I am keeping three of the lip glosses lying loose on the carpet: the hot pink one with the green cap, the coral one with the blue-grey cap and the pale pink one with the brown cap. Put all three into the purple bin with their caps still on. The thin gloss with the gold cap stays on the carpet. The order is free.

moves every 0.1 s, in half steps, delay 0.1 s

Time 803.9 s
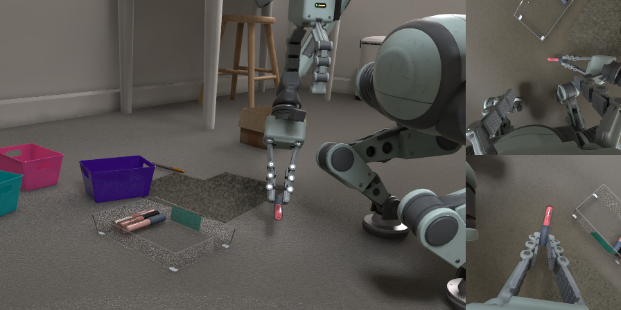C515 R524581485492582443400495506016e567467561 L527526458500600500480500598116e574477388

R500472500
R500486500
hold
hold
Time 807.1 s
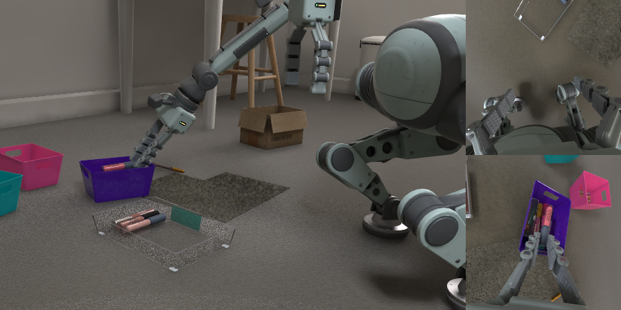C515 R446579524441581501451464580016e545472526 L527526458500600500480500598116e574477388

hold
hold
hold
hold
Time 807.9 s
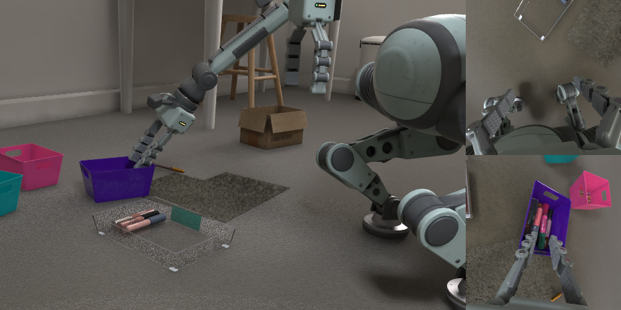C515 R446578524442581501451464580027e544471525 L527526458500600500480500598116e574477388

R505434503500500500540
R511418501500500500540
R522410499500500500540
R534414498500500500540
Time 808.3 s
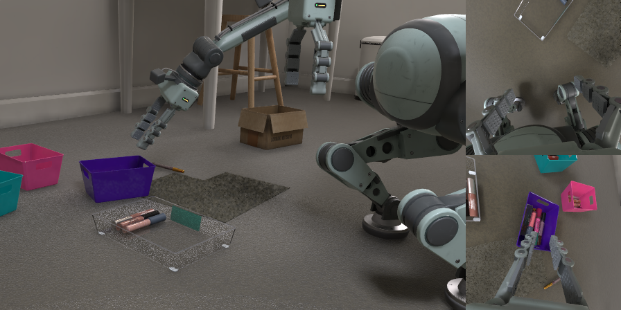C515 R448563524442581502452463580034e553472542 L527526458500600500479500598116e574477388

R540426499498498499540e539476573
R541442497498498499540e532476559
R536462499500500500540e525482540
R525476498500500500540
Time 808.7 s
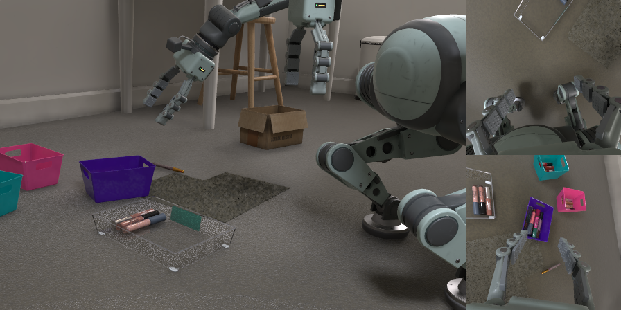C515 R457548524441581502451463579070e562467558 L527526458500600500480500598116e574478388

R514490498498500499540
R504498500498500499530
hold
hold
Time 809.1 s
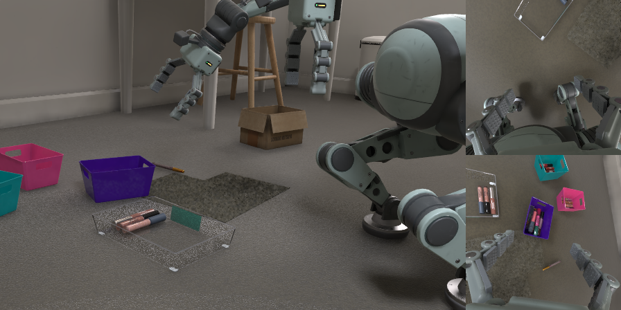C515 R459545524442581502452464580116e565466561 L527526458500600500480500598116e574477388

hold
hold
hold
hold
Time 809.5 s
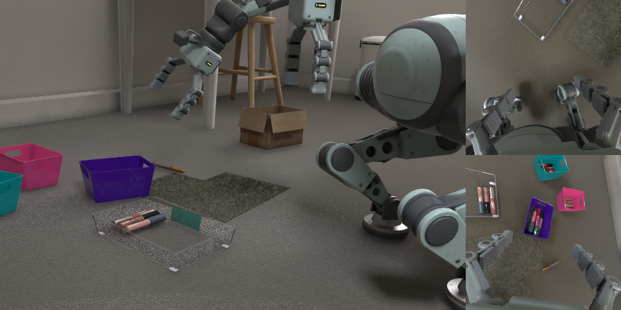C515 R459545524442581501452464580116e565465561 L527526458500600500480500598116e574477388

hold
hold
hold
hold
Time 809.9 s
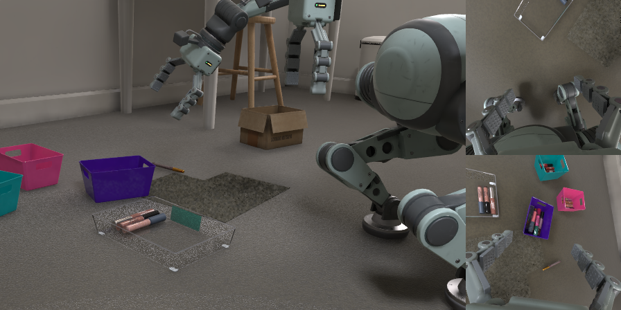C515 R459545524442581501451464580116e565465561 L527526458500600500480500598116e574477388

done
